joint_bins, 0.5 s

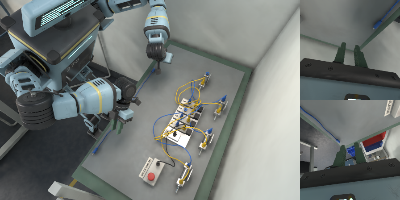R joints 143 24 -121 102 -84 99 -8, 497 -224 149, 2 -57 -82, 98 -17 14, 23. L joints 140 29 -119 103 -87 100 -17, 499 254 141, 1 55 -83, -99 -9 -7, 23. Torso joints 399. Base. Camera 798 -427 939, -27 44 -86, 87 49 -1

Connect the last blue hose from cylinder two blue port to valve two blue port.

123 149 87 184 96 131 132 54 113 98 109 158 130 141 168 54 128 128 128 128
